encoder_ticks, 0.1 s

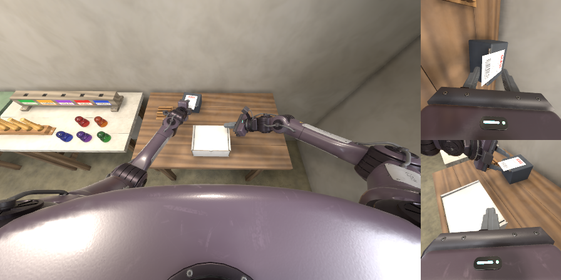R joints 44 49 -75 87 -23 10 -134, 540 -86 141, 35 74 -58, 90 -43 0, 0. L joints 24 9 -27 56 1 -19 -69, 720 141 92, 84 -13 -53, 52 -8 85, 50. Torso joints 858. Base. Head 0 62. Camera 121 -1 769, 47 0 -88, 0 -100 0
2548,2607,1189,3040,1784,2162,529,0,2327,2146,1746,2680,2059,1837,1268,50,858,0,0,2048,2049,2753

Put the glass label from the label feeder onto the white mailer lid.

2547,2608,1189,3041,1784,2162,529,0,2332,2143,1744,2670,2060,1841,1268,50,858,0,0,2048,2050,2753
